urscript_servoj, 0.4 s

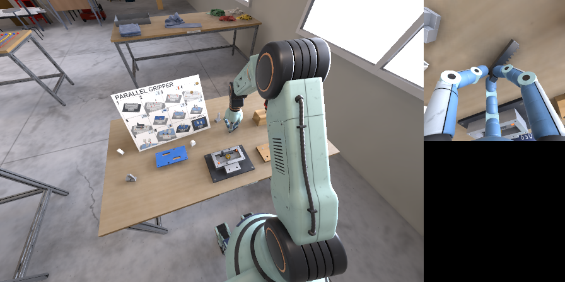R joints 10 35 94 2 43 139, 514 -95 36, 0 0 -100, -87 -49 0, 11, tips 0 -20 146, 11 0 146, -10 -1 145. Torso joints 278. Base. Camera 41 186 658, 55 -19 -81, -32 -95 0
servoj([0.1769, 0.6132, 1.6375, 0.0349, 0.7572, 2.4344])
rq_move(236)
set_thumb([0.000, -0.020, 0.146])
set_index([0.011, 0.000, 0.146])
set_middle([-0.010, -0.001, 0.145])
set_torso([0.278])
set_base([0.000, 0.000, 0.0000])

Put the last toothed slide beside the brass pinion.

servoj([0.1780, 0.5752, 1.6328, 0.0341, 0.7996, 2.4348])
set_thumb([0.000, -0.020, 0.147])
set_index([-0.009, -0.002, 0.136])
set_middle([0.009, -0.002, 0.135])
